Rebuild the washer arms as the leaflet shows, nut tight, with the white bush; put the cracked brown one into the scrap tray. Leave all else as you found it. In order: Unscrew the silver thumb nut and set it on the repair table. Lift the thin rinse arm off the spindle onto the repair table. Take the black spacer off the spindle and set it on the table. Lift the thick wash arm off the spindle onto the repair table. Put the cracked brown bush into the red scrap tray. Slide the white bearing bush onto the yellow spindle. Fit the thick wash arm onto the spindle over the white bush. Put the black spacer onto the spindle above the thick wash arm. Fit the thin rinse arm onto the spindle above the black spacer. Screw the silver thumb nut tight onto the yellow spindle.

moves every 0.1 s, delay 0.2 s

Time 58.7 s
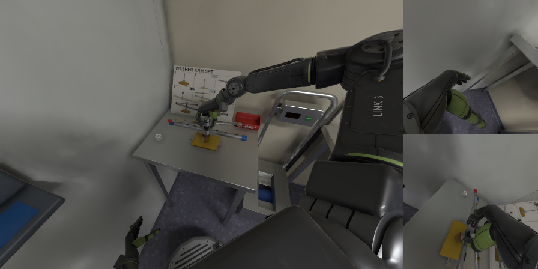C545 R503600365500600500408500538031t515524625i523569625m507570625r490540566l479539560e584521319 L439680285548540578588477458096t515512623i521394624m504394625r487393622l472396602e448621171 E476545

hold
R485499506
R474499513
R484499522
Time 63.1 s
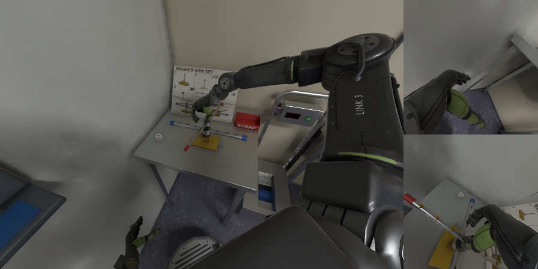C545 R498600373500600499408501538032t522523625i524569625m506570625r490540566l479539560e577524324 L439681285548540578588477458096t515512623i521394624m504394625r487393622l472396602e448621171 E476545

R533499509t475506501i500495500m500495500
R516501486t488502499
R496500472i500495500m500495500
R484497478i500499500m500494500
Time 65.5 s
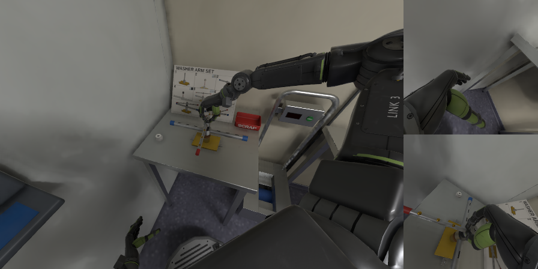C545 R507597362499600502410498543006t516540620i523554623m505566627r490542557l478542551e589519314 L439680284548540578588477458096t515512623i521394624m504394625r487393622l472396602e449621170 E476545

Rt499493504i501502502m501501503r500498510l501497509
R498500501499500500500t499494504i501501502m501501503
R499499499t499497503i501500502m501500503
Rt500503501i500497501m500499501
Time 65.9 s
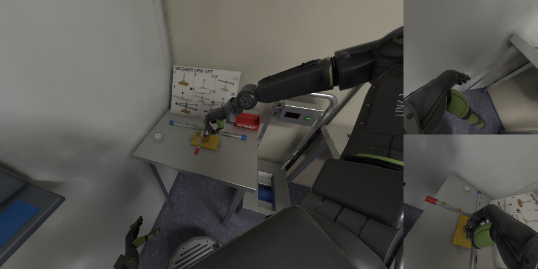C545 R511603356500600501411500546000t516540621i523553624m506550623r490542558l478541552e588516313 L438680285548540578588477458096t515512623i521394624m504394625r487393622l472396602e448621171 E476545

Rt500505500i500496500
R500498500t500505500
R503497502500501500500
R507496503500503500500t500507497i499496498m500496498r500500499l500500499
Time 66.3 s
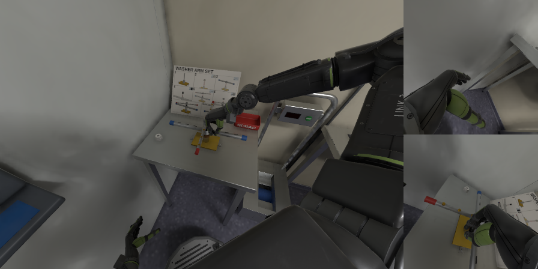C545 R511603356500600500411500546000t515538624i524552626m506550625r490540566l479539560e589517313 L439680285548540578588477458096t515512623i521394624m504394625r487393622l472396602e448621171 E476545

R512494504500505499500t501514494i498493497m499493496r500500497l501500497
R516492506501506499500t501515494i498492497m499493496e512501491
R521490507501508499500t500505499i499497500m500498499r500500497l501501497e516504488
R525489507500509499500t500502500i499499500m500499500r500500497l501500497e518505486
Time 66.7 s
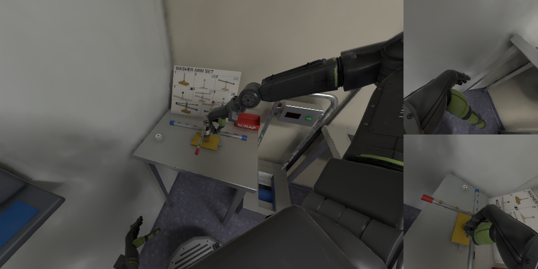C545 R514602357500600500413500550000t515542624i524550625m506549625r490540565l479539559e591516311 L439680285548540578588477458096t515512623i521394624m504394625r487393622l472396602e448621171 E476545

R527489507499510500500r500500497l500500498e520506484
R529489508499512500500r500501498l500501498e521509483
R530490506499513500500l499501500e522512482
R530491505499514501500t501503499i501501500m500499500r500501501e522516482
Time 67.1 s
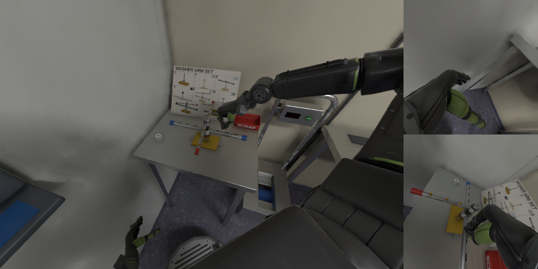C545 R524597361501600501421500561000t515541624i523549625m506550625r490540561l479539555e599519305 L439680285548540578588477458096t515512623i521394624m504394625r487393622l472396602e448621171 E476545

R529493503498514501500l500500501e522519482
R526496502497514502500m500499499l501500501e520524484
R522498501496515503500r500500501e518527486
R518500500496514503500e515531489
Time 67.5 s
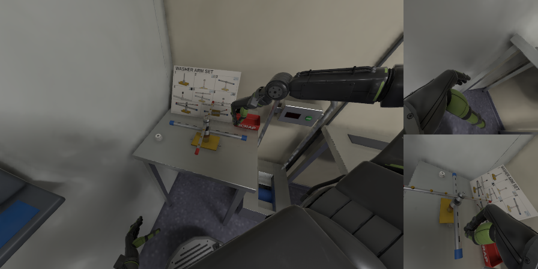C545 R538594364499600499435500576000t515540625i523548625m506549625r490541561l478540555e609526297 L438680285548540578588477458096t515512623i521394624m504394625r487393622l472396602e448621171 E476545

R512502500496513504500e512533492
R506503500495513504500e508536497
R500503501495512504500e504537502
R494504502496510504500
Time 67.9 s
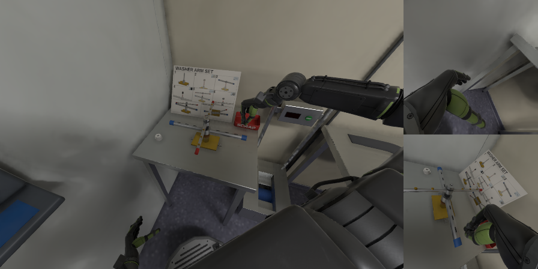C545 R546594364492599494452501588000t515540625i523548625m506549625r490541562l479540556e616539292 L438680285548540578588477458096t515512623i521394624m504394625r487393622l472396602e447621171 E476545

R487503502496509504500t500504498e495536511
R482501502496508503500e490535515
R477496504497506503500r500500499e485532519
R474494504498506502500e482526521
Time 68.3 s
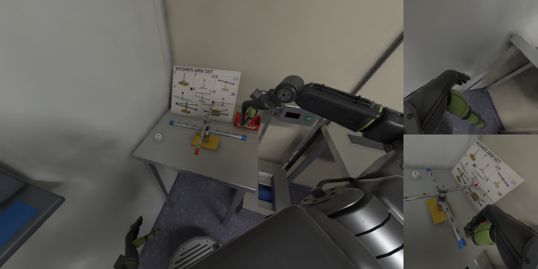C545 R544596364483598489467505594000t515540624i523548625m506549625r490541562l479540556e615555295 L438680285548540578588477458096t515512623i521394624m504394625r487393622l472396602e447621171 E476545

R472492504499505501500l500500499e481519522
R471489504500504500500e478515524
R471486504500504500500e477511524
R472484503501504500500e478506522
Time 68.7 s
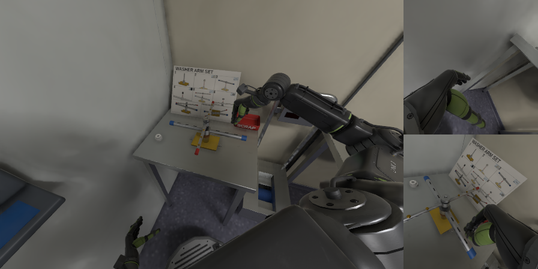C545 R534594366479597488476507597000t514540624i523548625m506549625r490541561l479540556e608566303 L438680285548540578588477458096t515512623i521394624m504394625r487393622l472396602e447621171 E476545

R474483502502503500500e479503520
R475483502503503499500e479501519
R478483501503503499500e479497518
R481483500503502499500e482496515
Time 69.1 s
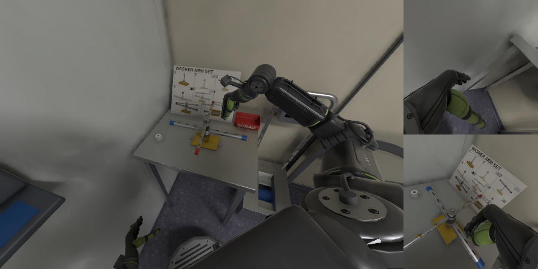C545 R522588368478597490481506598000t514540624i523548625m506549625r490541561l479540555e599570313 L439680285548540578588477458096t515512623i521394624m504394625r487393622l472396602e448621171 E476545

R484485499503502499500e485496512
R486487499502502499500e488496510
R489490499502501499500
R493493499
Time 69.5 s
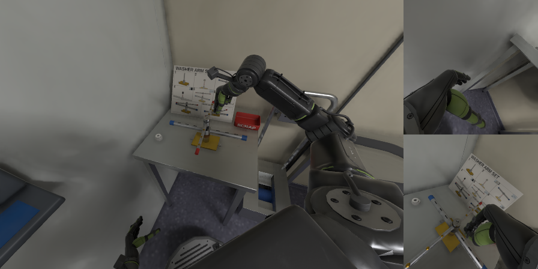C545 R514581368479598495485502599000t514540624i523548625m506549625r490541561l479540555e591568320 L439680285548540578588477458096t515512623i521394624m504394625r487393622l472396602e448621171 E476545

R497496499
hold
hold
hold
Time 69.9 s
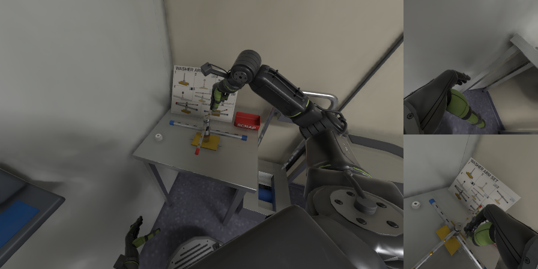C545 R511578368480598497486500599000t514540624i523548625m506549625r490541561l479540555e588567322 L439680285548540578588477458096t515512623i521394624m504394625r487393622l472396602e448621171 E476545

hold
R500499499
Ri501502500
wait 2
R493504502501501496500t500502499i501504501m500501500
R487508506502501492500t500494500i503512502m501509501r500500501l500500502
R482511508502500490500t500483500i503522502m501519501r500500502l500500503
R482511509502500489500t500479501i501525501m500523501
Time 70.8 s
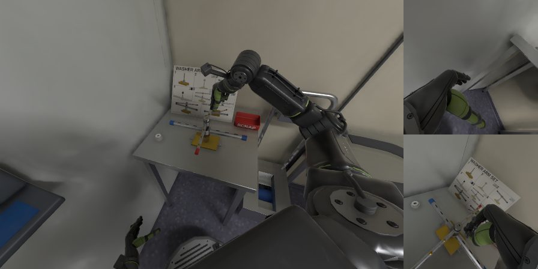C545 R511579369481598497487500599000t514540624i524548625m506549625r490541561l479540555e586567323 L438680285548540578588477458096t515512623i521394624m504394625r487393622l472396602e448621171 E476545

R484510508502500490500i500520499m500517500r500500502
R487508506501500492500i498510498r499500502l500500501
R492504502
R497501500501500499500t501500500r500500502l500499501
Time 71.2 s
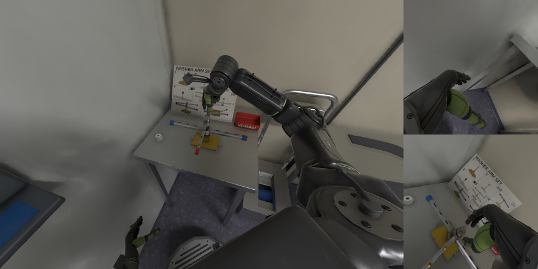C545 R505584373496600500487500599036t514521624i525572627m507572626r490541563l479540558e576568328 L439680285548540578588477458096t515512623i521394624m504394625r487393622l472396602e448621171 E476545

hold
Rr500499501
Rl501500501
hold
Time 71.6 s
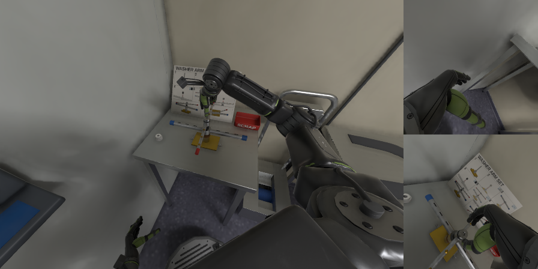C545 R503586374500600500487500599041t515519625i524575625m507574625r490541565l478539559e573568329 L439680285548540578588477458096t515512623i521394624m504394625r487393622l472396602e448621171 E476545

Ri500499500
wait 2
R502506500
R504514500
R504518500
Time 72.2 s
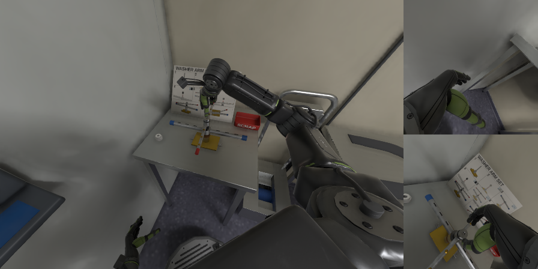C545 R503586374500600501487499599040t515519625i524574625m507574625r490540566l479539560e573568329 L439680285548540578588477458096t515512623i521394624m504394625r487393622l472396602e448621171 E476545

R502518500t500506500i500495500m500495500
R501517500
R500514499i500495500m500495500
R499507499t500505500i500495500m500495500
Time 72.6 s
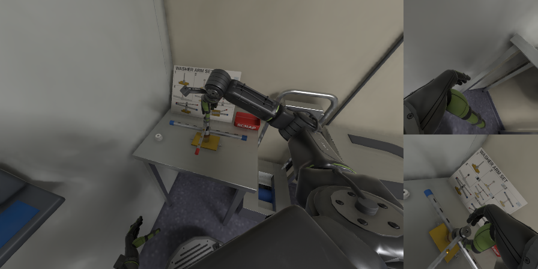C545 R504594374500600500487500599035t515522625i524572625m507572625r490540566l479539560e575571327 L439680285548540578588477458096t515512623i521394624m504394625r487393622l472396602e448621171 E476545

Rt500504500i500495500m500495500
R500499499t500505500i500495500m499500500
Rt500502500i500499500
Rt500504499i499498500m500497499l500500499
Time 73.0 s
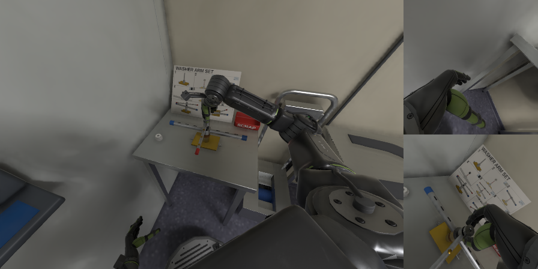C545 R504597375500600501487499599025t515527625i524566626m507568626r490540566l479539560e576573326 L439680285548540578588477458096t515512623i521394624m504394625r487393622l472396602e448621171 E476545

Rt500508497i499496498m500494498r500500497l500500497
Rt500505499i499496499m500495499
Rt500505499r500500497
Rt500504499m500497499l500500499
Rt500502500i500499500m500499500r500500501l500500501
R500498498t500499500i500501500m500501500
Rt500497500i500504500m500504500
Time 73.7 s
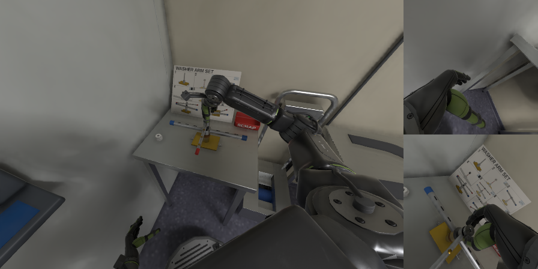C545 R504597375500600501487499599025t515528625i524566626m506568626r490540563l478539557e576573326 L439680285548540578588477458096t515512623i521394624m504394625r487393622l472396602e448621171 E476545

R500498499t500496500i500505500m500505500
R501500500
R502502501t500506500i500494500m500494500r500500502l501500502
R501503501t500506500i500494500m500494500
Rt500506500i500493500m500494500
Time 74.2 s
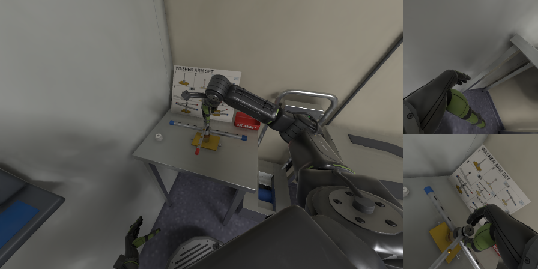C545 R505597375500600501487499599033t515524625i524571626m506573626r490540564l478539558e576573326 L439680285548540578588477458096t515512623i521394624m504394625r487393622l472396602e448621171 E476545

Rt500500499i500498499m500494499
Rm500494499
Rt500505499i499496499m500498499
Rt501511498i499494499m500498499r500501498l500500498
Rt501513498r500500497
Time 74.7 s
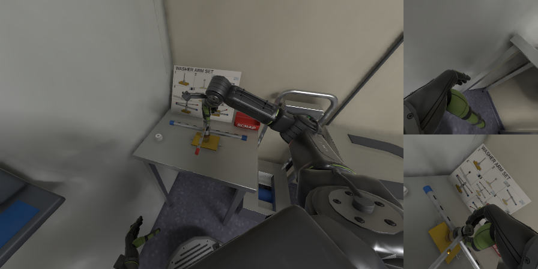C545 R505598375500600501487499599025t515526625i524566626m506565626r490540566l479539560e577574326 L439680285548540578588477458096t515512623i521394624m504394625r487393622l472396602e448621171 E476545

Rt501511498m500497499l501500497
Rt500510498i499494499r500500497
Rm500496498r500500497l501500497
Rt500513497i499492498m500495498
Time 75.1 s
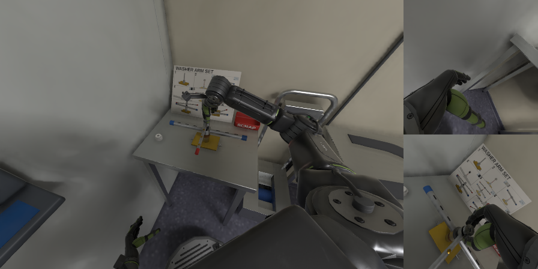C545 R505598375500600501487499599023t515527625i524566626m506566626r490540564l479539558e577574326 L439680285548540578588477458096t515512623i521394624m504394625r487393622l472396602e448621171 E476545

R501500500499500500500t502521493i499488496m500491496r500500497l500500498
R502500500t503529490i498484495m499488495l500500498
Rt503532487i497483494m499486494r500501497l500500498
R501500499500498500500t503535486i497482494m499486494l500501498
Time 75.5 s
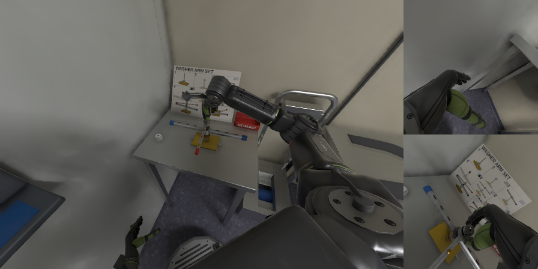C545 R505598375500600500487500599023t515528625i524565626m506565625r490540560l479539555e577574326 L439680285548540578588477458096t515512623i521394624m504394625r487393622l472396602e448621171 E476545

R501500500500488500500i497481493
R501500500500476500500t502534486r500501499l500501499e516494494
R501500500500466500500l500501499
R499500499500461501500
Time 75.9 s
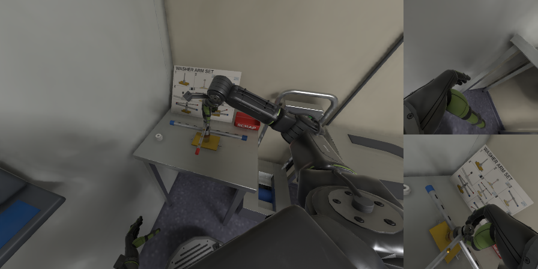C545 R505598375500600500480500598021t517528625i525565626m505563625r490541558l479540552e579573326 L439680285548540578588477458096t515512623i521394624m504394625r487393622l472396602e448621171 E476545

R498499499499460501500i496479492m500491496r499501499l500501499
R498499499500460501500t497533485i496478492
R498499498500463501500
R497498498500468500500t491532486r500501499
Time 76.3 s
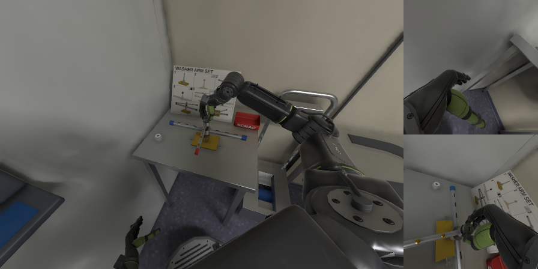C545 R505598375500600499433501575019t522530624i525567626m505561624r490541557l478541551e585571323 L438680285548540578588477458096t515512623i521394624m504394625r487393622l472396602e447621171 E476545

R497498497500480500500
hold
hold
Ri496480493m501486495
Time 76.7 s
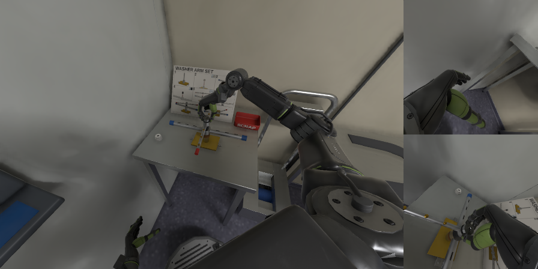C545 R505598375500600499408500540020t517530624i525566626m504563624r490542556l478542551e583571323 L438680285548540578588477458096t515512623i521394624m504394625r487393622l472396602e448621171 E476545

Rt502524491i497485495m501489496
R498498500t502508498i499495499m500496499
R495498501t501499500i500502500m499501500
R490498503t501498500i500504500m499503500
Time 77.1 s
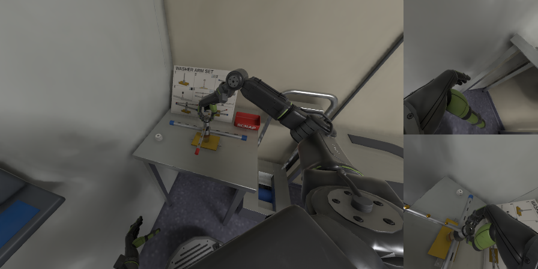C545 R505598375500600500408500539020t511530624i526564626m505565625r490543556l478542551e584572323 L439680285548540578588477458096t515512623i521394624m504394625r487393622l472396602e448621171 E476545

R487498506t501497499i500507500m500506500
R494499517t502499499i499505500m501504500r500500503l500498504
R506499526t503505499r500499504l500499503
R519499515t503508499m501500500r500498507l501498506
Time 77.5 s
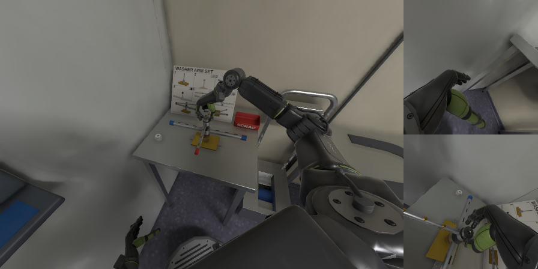C545 R502598377500600499408500539034t512519625i526568626m504567625r490543556l478542551e580572325 L438680285548540578588477458096t515512623i521394624m504394625r487393622l472396602e447621171 E476545

R527499495t502503500i499499500r500499504l501500503
R516498477r500500504l500500503
R497498467t500500501r500500502l500500502
R485499462m501501500r500500502
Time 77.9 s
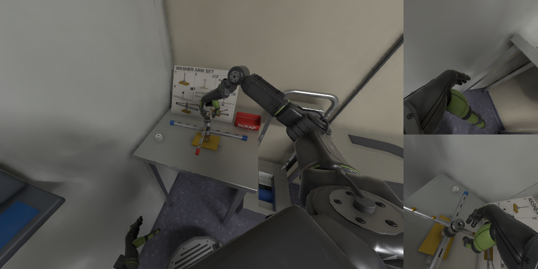C545 R510598381500600499408500539031t515524624i524570626m506569625r490541562l479540556e583571324 L439680285548540578588477458096t515512623i521394624m504394625r487393622l472396602e448621171 E476545

R480500460i501490498r500500502e507499496
R476500476i500490498m501493499r500500502l501500501
R474498502i500498499m500494499r500499501
R486500522i500501500m500498500r500499501
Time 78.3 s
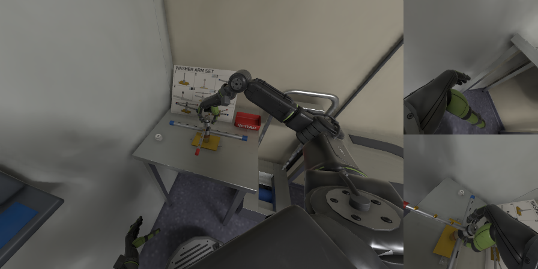C545 R505598368500600500408500539034t515524625i524571626m506575626r490541564l478540558e588571320 L439680284548540578588477458096t515512623i521394624m504394625r487393622l472396602e448621170 E476545

R503500532i500502501l500499501
R513499535m500501501
R518498535t492502499m500501500
R524499521t489509499
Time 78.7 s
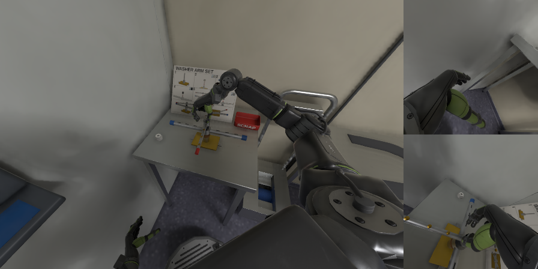C545 R500598374500600499408501539032t522522625i524570625m506569625r490540566l479539559e580572325 L439680285548540578588477458096t515512623i521394624m504394625r487393622l472396602e448621171 E476545

R525500498t494507499
R514499478t499502500
R496498465t499500500
R486498461t501499500
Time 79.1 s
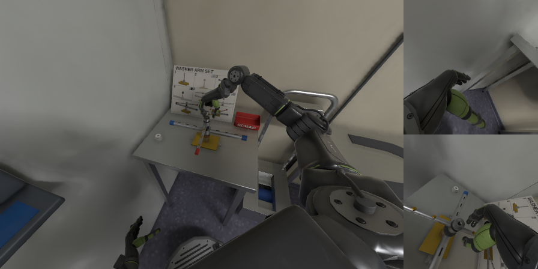C545 R510598382500600499408500539031t515524624i524570626m506570625r490540566l479539560e582571324 L439680285548540578588477458096t515512623i521394624m504394625r487393622l472396602e448621170 E476545

R481500460i501490499
R477500478i500491499m501492499
R474499502i500498500
R486499522
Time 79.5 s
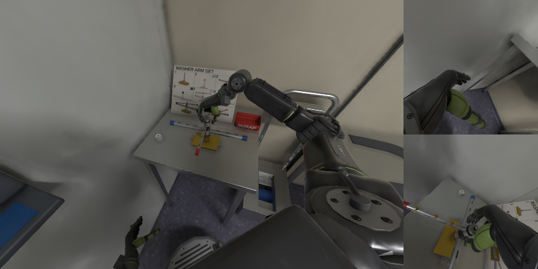C545 R506598368500600500408500539034t515524624i523571626m506575626r490540566l479539560e588571320 L439680284548540578588477458096t515512623i521394624m504394625r487393622l472396602e448621170 E476545

R503500532i500502500m500501500
R513499535m500501500
R518499534t492502500
R524499520t490510499
